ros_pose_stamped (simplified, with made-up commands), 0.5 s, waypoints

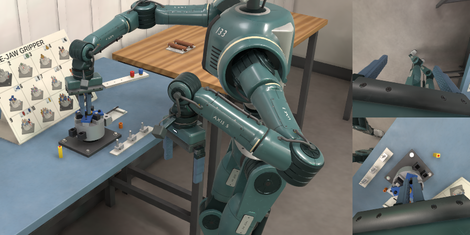R 539 -31 142, 0 0 -100, 91 41 0, 9. L 232 420 238, -1 -1 -100, 58 -82 0, 110. Base. Camera 273 1456 945, -2 -87 -48, -100 1 3
right_pose: {position: {x: 0.5389, y: -0.0307, z: 0.1423}, orientation: {x: 0.542, y: 0.840, z: 0.000, w: 0.000}}
right_gripper: {position: 0.0087}
left_pose: {position: {x: 0.2317, y: 0.4197, z: 0.2380}, orientation: {x: 0.953, y: 0.303, z: -0.006, w: 0.001}}
left_gripper: {position: 0.1100}
base: {forward: 0.0000, left: 0.0000, turn_left: 0.000}

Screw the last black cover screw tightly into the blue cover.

right_pose: {position: {x: 0.5399, y: -0.0370, z: 0.1319}, orientation: {x: 0.542, y: 0.840, z: 0.000, w: 0.000}}
right_gripper: {position: 0.0076}
base: {forward: 0.0001, left: 0.0000, turn_left: 0.000}
